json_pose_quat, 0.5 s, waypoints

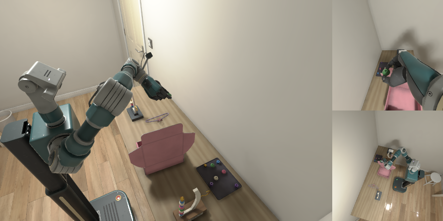R 563 -51 487, 70 -9 -71, -13 -99 0, 12, tips 15 28 124, 15 66 125, 7 44 66, -10 42 58, -21 40 53. Base. Camera 257 -708 1000, 31 70 -65, 90 -43 -4
{"arm": {"position": [0.563, -0.051, 0.487], "rotation": [0.024, 0.923, -0.059, 0.381], "gripper": 0.012, "thumb": [0.015, 0.028, 0.124], "index": [0.015, 0.066, 0.125], "middle": [0.007, 0.044, 0.066], "ring": [-0.010, 0.042, 0.058], "little": [-0.021, 0.040, 0.053]}, "base": [0.000, 0.000, 0.000]}

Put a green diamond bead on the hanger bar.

{"arm": {"position": [0.562, -0.050, 0.487], "rotation": [0.025, 0.922, -0.059, 0.381], "gripper": 0.000, "thumb": [0.016, 0.034, 0.123], "index": [0.015, 0.061, 0.124], "middle": [0.007, 0.045, 0.065], "little": [-0.021, 0.042, 0.051]}, "base": [-0.036, 0.104, 0.038]}
